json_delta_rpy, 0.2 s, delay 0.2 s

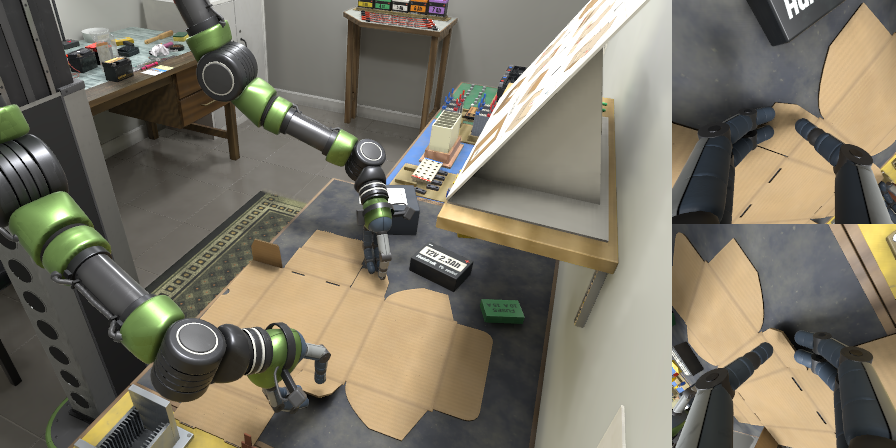R 604 -197 56, 26 38 -89, -49 -74 -46, 23, tips 0 -21 146, 12 20 146, -12 18 146. L 604 154 24, 22 -31 -93, 54 -75 38, 22, tips 0 21 146, 12 -18 146, -12 -18 146. Base. Camera 814 -631 691, -30 77 -57, 92 39 3

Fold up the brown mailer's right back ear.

{"right": {"position": {"x": 0.2, "y": 10.1, "z": 2.0}, "rotation": {"roll": 0.2, "pitch": -0.3, "yaw": 0.1}, "grip": 0.15, "middle": {"middle_x": 0.0, "middle_y": 1.6, "middle_z": 0.4}}, "left": {"grip": 0.26, "index": {"index_x": 0.0, "index_y": -1.3, "index_z": 0.0}, "middle": {"middle_x": 0.0, "middle_y": -1.1, "middle_z": -0.2}}}
